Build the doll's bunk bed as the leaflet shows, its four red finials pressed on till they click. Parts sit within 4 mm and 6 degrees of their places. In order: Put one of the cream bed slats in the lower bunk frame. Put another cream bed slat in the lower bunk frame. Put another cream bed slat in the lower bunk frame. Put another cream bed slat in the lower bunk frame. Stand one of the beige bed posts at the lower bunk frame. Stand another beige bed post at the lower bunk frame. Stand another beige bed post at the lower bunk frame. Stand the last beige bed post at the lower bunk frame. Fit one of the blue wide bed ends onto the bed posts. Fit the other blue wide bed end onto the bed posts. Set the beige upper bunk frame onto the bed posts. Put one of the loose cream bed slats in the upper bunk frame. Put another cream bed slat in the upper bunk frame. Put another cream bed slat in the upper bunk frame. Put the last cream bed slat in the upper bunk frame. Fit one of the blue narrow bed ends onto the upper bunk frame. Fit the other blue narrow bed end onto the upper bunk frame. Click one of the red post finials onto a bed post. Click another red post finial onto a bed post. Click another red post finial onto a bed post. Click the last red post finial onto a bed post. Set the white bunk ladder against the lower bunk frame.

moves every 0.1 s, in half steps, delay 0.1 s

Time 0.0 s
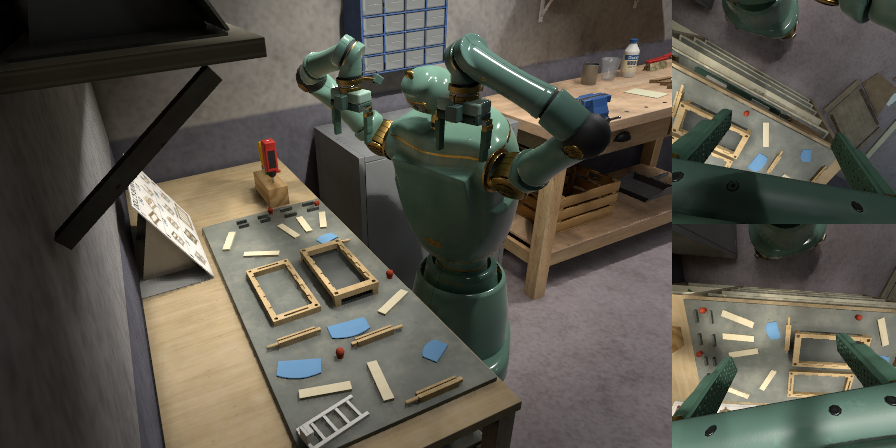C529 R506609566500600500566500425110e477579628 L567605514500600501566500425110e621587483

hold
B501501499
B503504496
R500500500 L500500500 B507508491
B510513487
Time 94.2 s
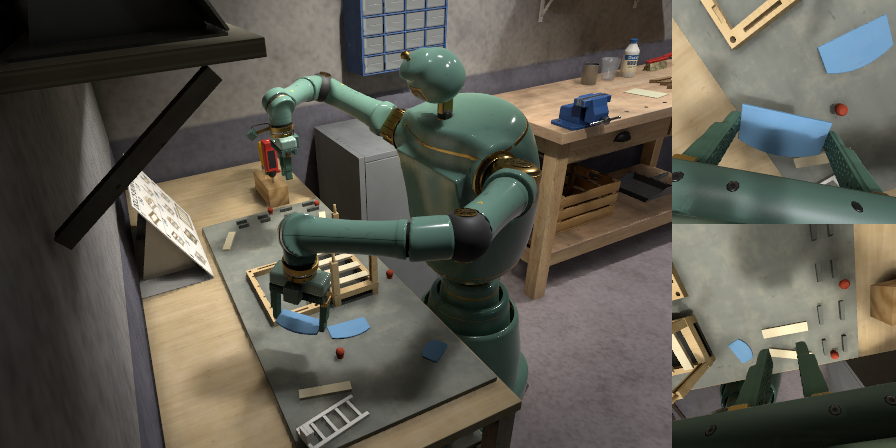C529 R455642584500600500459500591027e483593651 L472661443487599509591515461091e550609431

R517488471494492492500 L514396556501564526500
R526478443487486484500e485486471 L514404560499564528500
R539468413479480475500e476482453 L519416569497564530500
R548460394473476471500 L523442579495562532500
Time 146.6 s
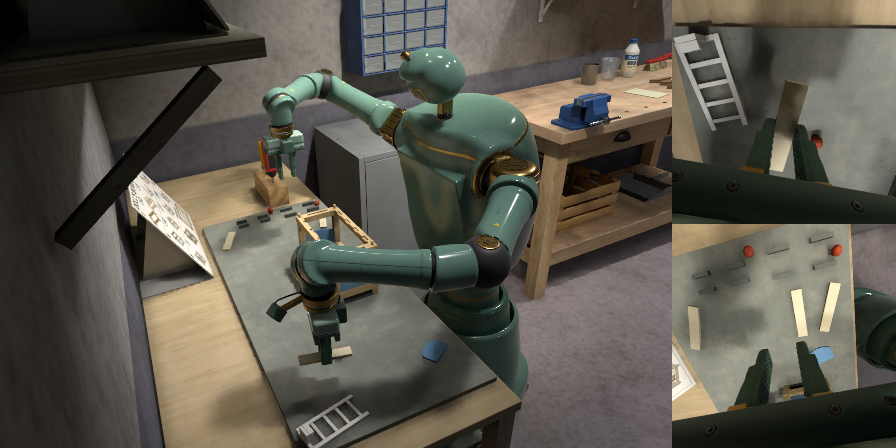C529 R456642584500600500591500541028e485591652 L486667424499600499479501598021e558619425

L515402570502492498500
L515412578500492498500
L515436589500492498500
L518466607502492500500
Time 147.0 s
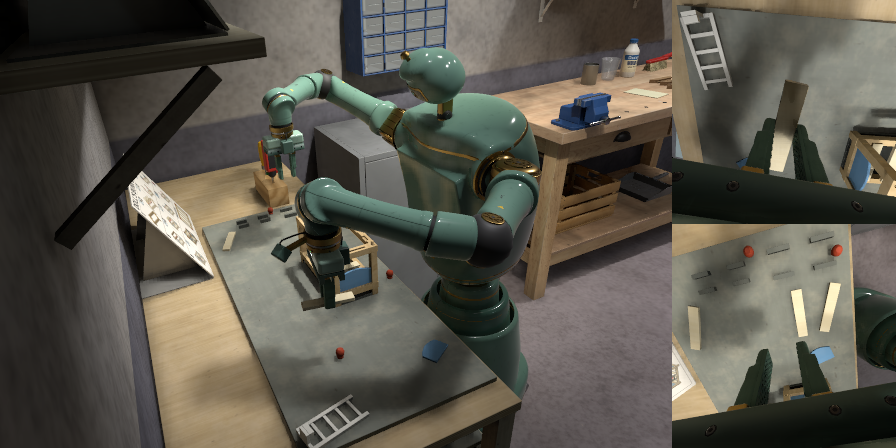C529 R455642584500600500591500541028e485591652 L488646439500600499472501596021e557608426

L520488617502492500500e472512513
L520498619502492498500e461518519
L521506621502490498500
L523512623502490500500
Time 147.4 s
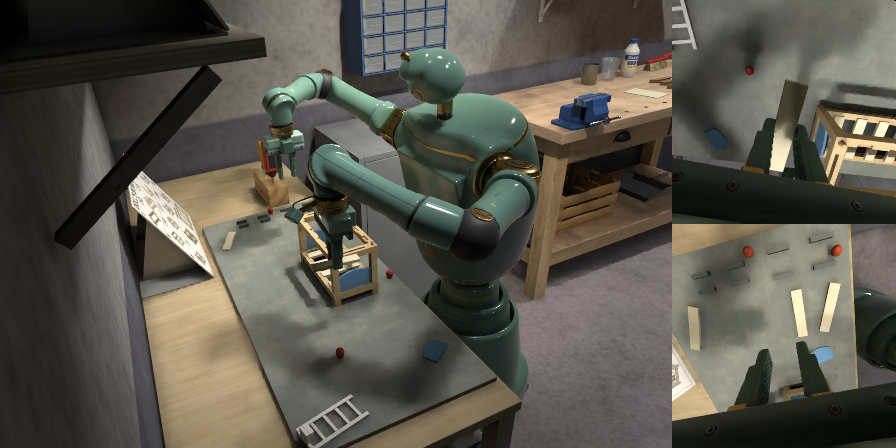C529 R456642584500600500591500541028e485591652 L492642464500600499466501594021e551609429

L522518619502492500500e449516536
L520524611502492500500e448516542
L515526589502494500500
L510522558
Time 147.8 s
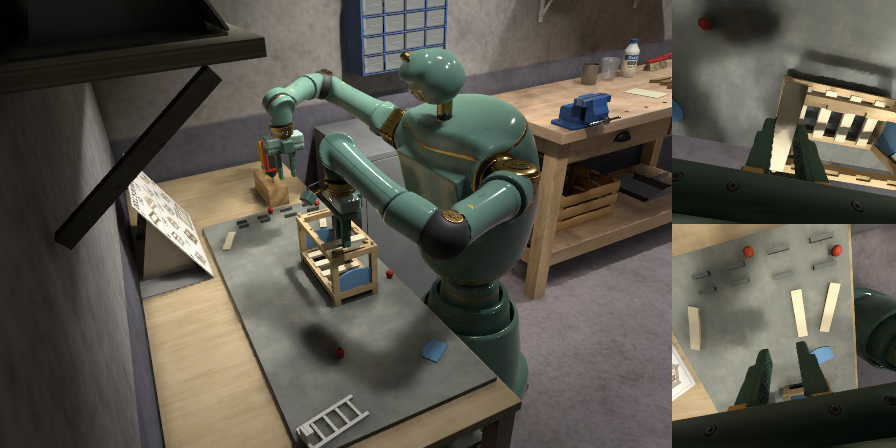C529 R456642584500600500591500541028e485591652 L497646489500600499460501592021e540612437

L505516528
L502506510
hold
hold
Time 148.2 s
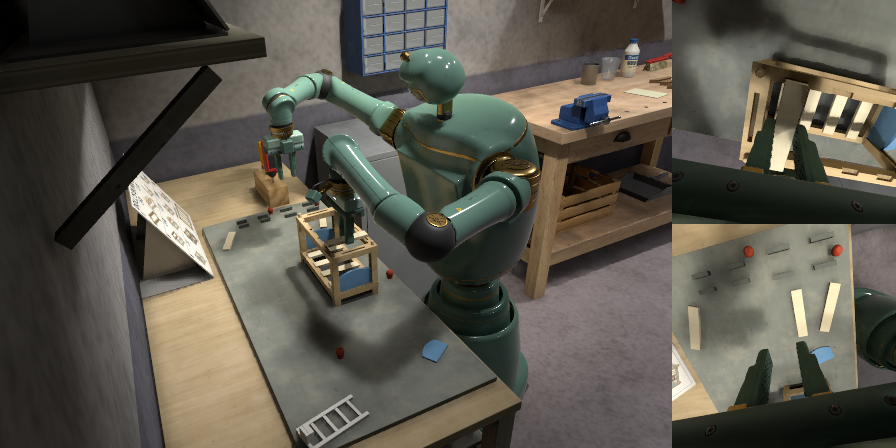C529 R455642584500600500591500541028e485591652 L498649497500600500459500591021e537615441

L502504500494498492500
L502508500489498484500
L502508502
L502506502498500498500
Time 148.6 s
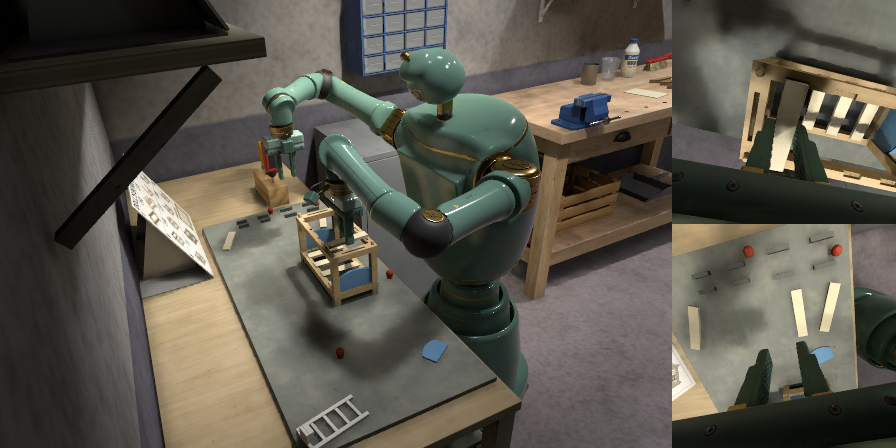C529 R456642584500600500591500541028e485591652 L498650497506600496458506591021e535613443

L500504500
L496502500
L496502500504500508500
L500504500511500514500
